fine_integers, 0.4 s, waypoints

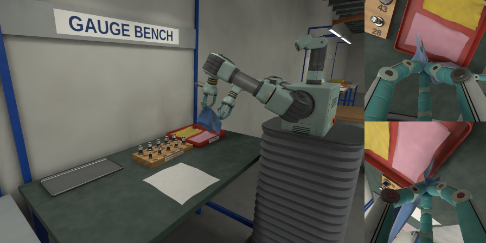R 563 -87 1017, 22 46 -86, -97 5 -22, 4, tips 0 -8 147, 8 7 147, -9 7 147. L 575 79 1114, 30 -4 -95, 75 -61 26, 5, tips 0 7 146, 10 -7 147, -9 -7 147. Base. Camera -192 1156 1372, 64 -72 -26, -75 -67 0
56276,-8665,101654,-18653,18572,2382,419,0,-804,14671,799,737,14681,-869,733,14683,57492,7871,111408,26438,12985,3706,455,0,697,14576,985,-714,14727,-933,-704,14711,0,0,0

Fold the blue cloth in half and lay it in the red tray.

52006,-7642,100894,-17777,17766,4748,0,0,-225,14383,897,471,14640,-796,428,14689,53641,6170,113837,28484,9512,3426,0,0,219,14277,898,-498,14678,-804,-502,14687,-2,0,0
